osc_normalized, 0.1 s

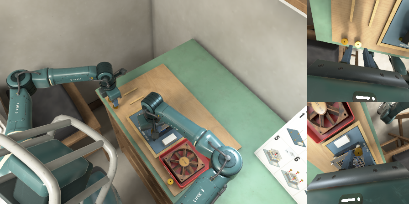R 427 -13 911, -1 0 -100, -76 65 0, 29. L 482 234 875, 1 0 -100, -42 -91 0, 32. Base. Camera 39 -272 1854, 45 30 -84, 51 -86 -3

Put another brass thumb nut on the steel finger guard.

[0.000, 0.000, 0.000, 0.002, 0.001, 0.030, 0.65, 0.000, 0.000, 0.000, 0.000, 0.000, 0.000, 0.41, 0.000, 0.000, 0.000]
